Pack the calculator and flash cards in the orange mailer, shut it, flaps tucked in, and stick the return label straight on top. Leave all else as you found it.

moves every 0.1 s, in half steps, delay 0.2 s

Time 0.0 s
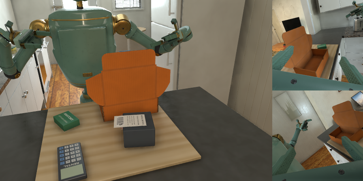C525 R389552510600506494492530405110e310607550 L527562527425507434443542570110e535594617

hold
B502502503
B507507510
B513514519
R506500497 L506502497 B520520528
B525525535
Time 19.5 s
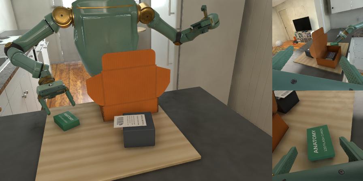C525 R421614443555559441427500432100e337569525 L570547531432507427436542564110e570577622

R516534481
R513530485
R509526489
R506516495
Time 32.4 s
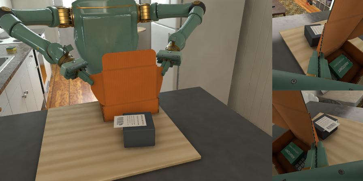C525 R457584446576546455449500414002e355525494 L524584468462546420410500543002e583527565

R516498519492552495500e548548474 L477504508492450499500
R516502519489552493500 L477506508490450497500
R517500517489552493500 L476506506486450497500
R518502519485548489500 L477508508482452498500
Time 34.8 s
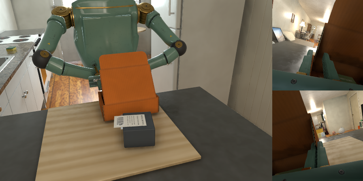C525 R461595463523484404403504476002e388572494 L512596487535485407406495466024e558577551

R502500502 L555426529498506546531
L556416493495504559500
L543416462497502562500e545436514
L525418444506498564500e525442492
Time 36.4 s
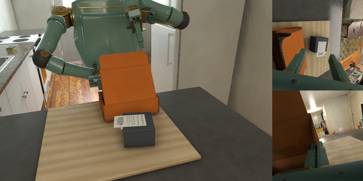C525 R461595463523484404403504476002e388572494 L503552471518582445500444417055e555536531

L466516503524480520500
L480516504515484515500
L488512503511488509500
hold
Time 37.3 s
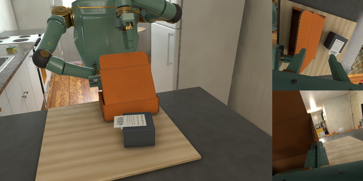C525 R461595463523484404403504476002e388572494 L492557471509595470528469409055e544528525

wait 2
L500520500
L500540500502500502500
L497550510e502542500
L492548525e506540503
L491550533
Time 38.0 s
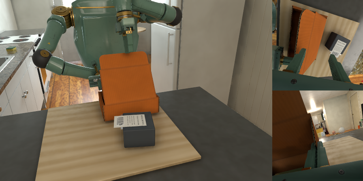C525 R461595463523484404403504476002e388572494 L492562471509595471528470409055e544531525

L491554531
L494560519
L499562506500500500489
L502554496
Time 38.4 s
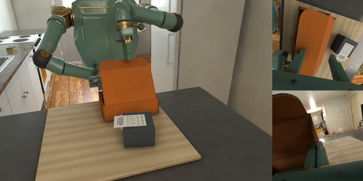C525 R461595464523484404403504476002e388572494 L490572477509595471528470409055e546538526

L503544492
L503526492
L500514498
hold
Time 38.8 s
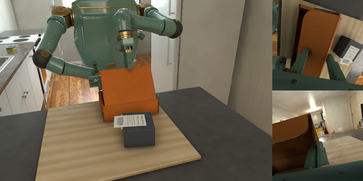C525 R461595463523485404403504477002e388572494 L490582476508595471528469409044e546546527

L500508502502500500500
hold
hold
R498496500500498498514
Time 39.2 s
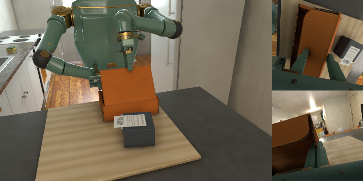C525 R461595464523485404403504477002e388572494 L490582475509595471528470409044e546547527

R494496503
R488500521
R480508542
R458510548 L502502498
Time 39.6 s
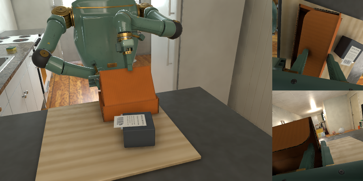C525 R460594464523484404403504476016e387572493 L490583476508595471528470409044e546547527

R437510542502500498500e449512518
R431508518506498497500e442488507
R435504494510496495500e440466497 L502504498498500498500
R452498478521494492500e447448489 L500512502492500497500e501520506
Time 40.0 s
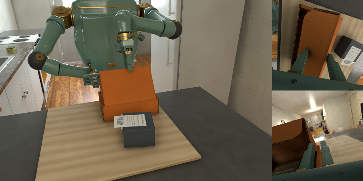C525 R450596473524485404403505475016e380575497 L490583476508596472528470409044e546547527

R467496471534492493500 L499526506484500495495
R477494462544492496500 L499538510475500492500
R474494456552492498500 L497546512467500489500
R472494454556494497500e432398502 L497546514463498487500
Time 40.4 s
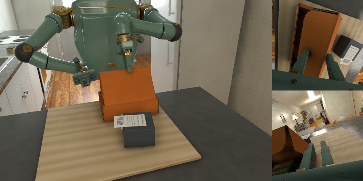C525 R441596469529502404405515472016e368565495 L490586477510593464527462411040e547551528

R470494454558494495524e423404521 L495544516463500489500
R470494454557494489500e421420537 L495538514467500491497
R468494455557496485500e424436547 L497534512473500492509
R464494455556498479500e438446548 L499528508
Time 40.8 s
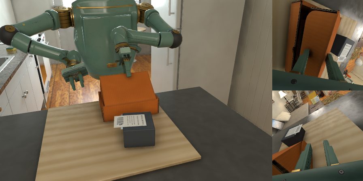C525 R435595459534538414407529476040e354544495 L489595481517579442523439424038e548560532

R462494455554500473500e448452545 L498524504500500498500
R460496455547502466500e461468539 L500520500514500503500
R458500453543504458500e467476535 L502514498527498508500
R458502455534504453500e473488530 L502508498535498511500
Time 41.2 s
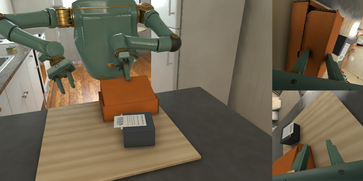C525 R427593449543561434414551491040e341532505 L488600483519575436522434428039e547566535

R463502461524504448500e480494522 L500506502537500513500
R467504467515502444500 L499506510535500511500
R470506473507498443500 L496508518529500510516
R472510478499496444500 L492510525518500504500
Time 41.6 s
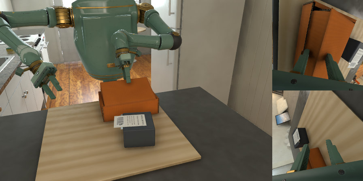C525 R418594440564555446438578507040e335529511 L488601483513589456526455415039e548563533

R473514484493496446500 L492512527508500501500
R477518488492496453500 L496508518504500502500
R481522490495496460500
R487522493502496472500
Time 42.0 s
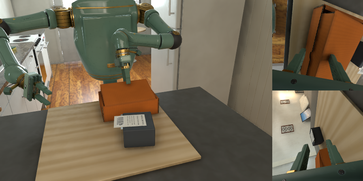C525 R412596435581525448473596505040e334538512 L486604488510594467527465410055e547562533

R492518499504496482500
R496510500503496492500
hold
hold
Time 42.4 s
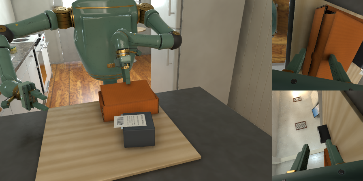C525 R409601433586510451491599505040e339545508 L486604488509594467527466410055e548562533

hold
L499514506
L497528510
L499532510
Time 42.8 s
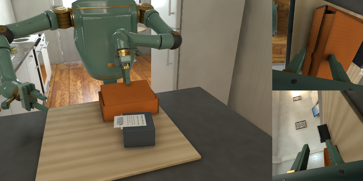C525 R409601433587510451491599505040e339546508 L486604488509594467527466410055e548562533

R500500502 L499528508
L498526504
L498524504
L498514504
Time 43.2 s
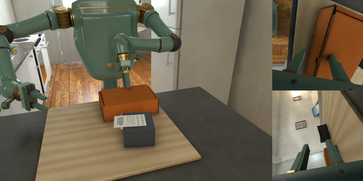C525 R409601433587510451491599505040e339546508 L486610490509594468527466410055e547566535

L500506504
hold
L500506504502500500500
L500502504
L499488506e498498500
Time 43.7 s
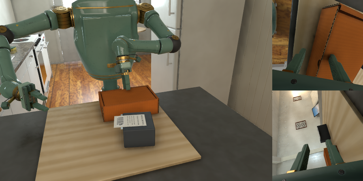C525 R409601433587510451491599505040e339546508 L486612490510594467527465410056e547568536

L499472508
L497452508
L497444508
L497452508
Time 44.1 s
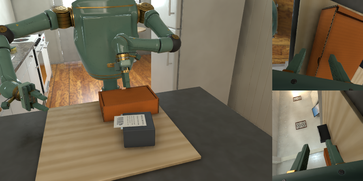C525 R409601433587510451491599505040e339545508 L486609491510594467527466410055e547567535

L499466506
L500480504
hold
hold
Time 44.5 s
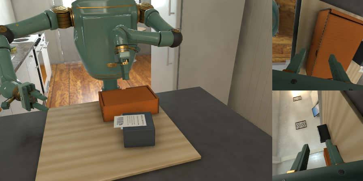C525 R409601433587510451491599505040e339545508 L485600492510594467527466410055e548559532

hold
B501500505
B504501518
B508503536
B512504551
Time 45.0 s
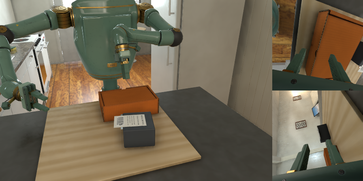C525 R411601433587510452491599505040e340545507 L486599493510594468528466410055e548558532

B513504559
B513504559
B512503552
B509502538
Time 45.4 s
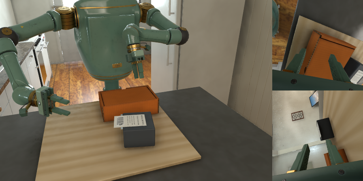C525 R439601424593510466490599504040e355545489 L504599495515594470542466416055e558558542

B504501520
hold
hold
hold
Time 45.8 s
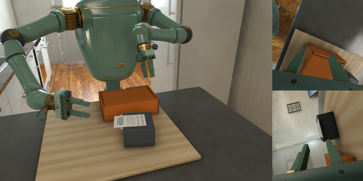C525 R456601421596510475490599503040e369545476 L514599497517594471549466420055e564558551

hold
R513498493
R525494488
R537494483
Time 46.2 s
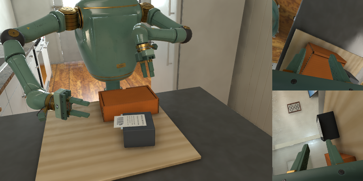C525 R455601421596510475490599503040e369545476 L514599497518594471549466420055e564558551

R540498480500502502500
R537504485
R525506490
R512506497
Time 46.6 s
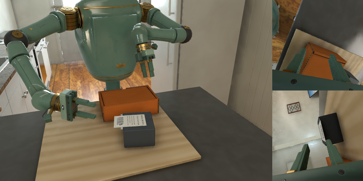C525 R463600417596511474489599503040e374547473 L513599498518594471549466420055e564558551

hold
hold
hold
R516510497
R533520491500500498500
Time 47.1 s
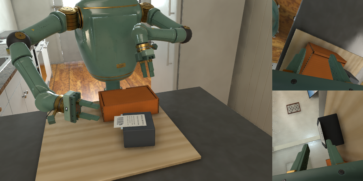C525 R465601416596511474489599503040e377548472 L513599498518594471549466420055e564558551

R545526490
R549526488500502500500
R547518488
R541510490
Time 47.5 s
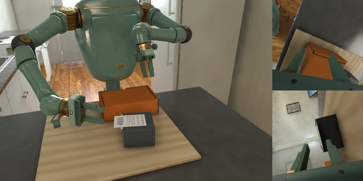C525 R471605415596510474490599503040e383552470 L513599498518594471549466420055e564558551

R537504491
R533504491e534504493
R520502496
hold
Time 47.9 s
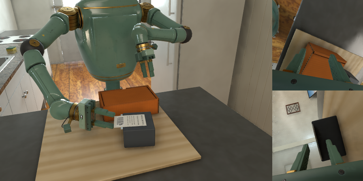C525 R481608412596510474490599503040e391556468 L513599498518594471549466420055e564558551

R498498500
R498498500500500500460
hold
hold
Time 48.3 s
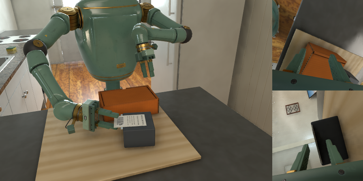C525 R483608412596510473490599503040e394556468 L513599498518594471549466420055e564558551

hold
hold
hold
hold
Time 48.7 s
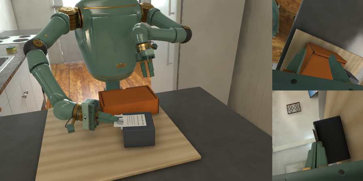C525 R483607412596509473491600502000e394556468 L513599498518594471549466420055e564558551

R500506500503502508500 L500498496500508498500
R500502500503502512500 L499498492497518494500
R502498500502500518500 L497498488497530490500
R502492500502500522500 L497496486495538488500
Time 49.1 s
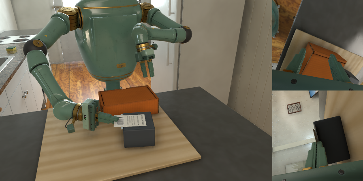C525 R483607412596509473491600501000e394555468 L513599497518594471547466419055e564558551

R504488500500500524500 L496496482493546485500
R504484500498502524500 L496494480492554483500
R502482502498500524500 L494494478490556481500
R500482502500500520500 L492494479488556481500e502524518
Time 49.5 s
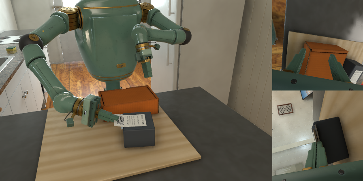C525 R484605412594523473477597502000e391549466 L513598494517591463521460411055e564561553

R502478500499500514500 L492494481488556479500e504522518
R504472500 L494492480488556479500
R510462501500500500500 L494494480486556479500
R512454505501500494500 L492494481486556477500
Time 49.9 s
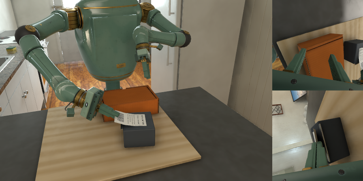C525 R484602412589536472463593501000e390540465 L511597490512586450478453415055e564565556

R509452513501496490500 L490494481486556477500
R500458526499494490500 L490494481486556479500
R488472547499492490500e459494514 L490494481484554479500
R478484566499490490500e449502518 L492492483484554477500
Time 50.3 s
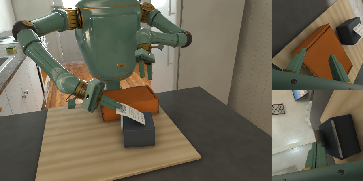C525 R486593413590533473466594501000e388536466 L510596485502579439439453437055e567566559

R472492575499490490500e444510523 L490492483486554477500
R471498579499490492500e442512527 L490494483486554477460
R469500579501490492500e444510529 L490496483484556477460
R469502579501490492500e452512528 L492494483484556477463
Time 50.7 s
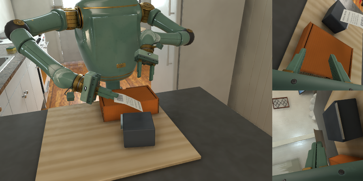C525 R482589425594527478472596498000e378537469 L508595481489573432413461472055e571564562

R471506583501490492500e456510528 L490492483482554479500
R477508582501490494500 L490492481482552479500
R487508581499490494500 L490494481480552480500
R497510579500490496500 L490494481480552480500
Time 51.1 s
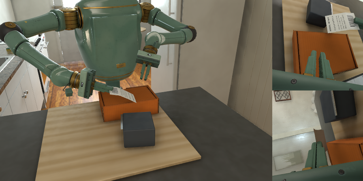C525 R476590442596522485477597497000e367539476 L506594477473567431404475513009e574559564

R504510570502492496500 L492494483481546484500
R507510558501494494500 L493494487483536487500
R508510541499494494500 L493494491487526491500
R509508529500494496500 L495496492491518493500
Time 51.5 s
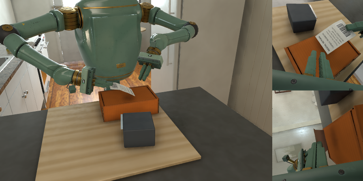C525 R474592458598519491480598496000e362542480 L504592473458563434413494549009e575554563

R505504516 L498498496496510496500
hold
hold
R500500502
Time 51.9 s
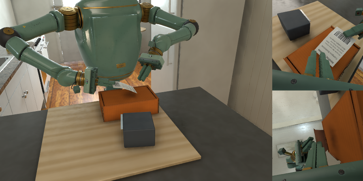C525 R476594464598516494483598495000e363545480 L503592471452560436421502561009e575551561

hold
L498502500
R498510500 L490510499
R496524498 L478518496
R494530497502502500500 L473524492500502500500
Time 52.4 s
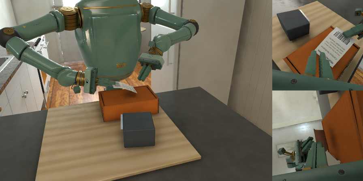C525 R476594464598516494483598495000e363545480 L502592471452560437421502562009e575551561

R494528497 L471524492
R494528499500502500500 L471526494500502498500
R496524500500502500500 L471526494
R498514500500502500500 L478526496
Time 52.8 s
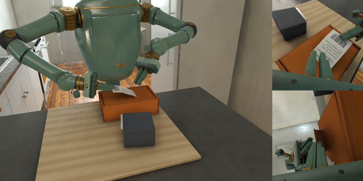C525 R475599464598516493483599496000e364547479 L497597470451560437422502562009e572555558

L484528497
L490526499
L492526501
L496526500
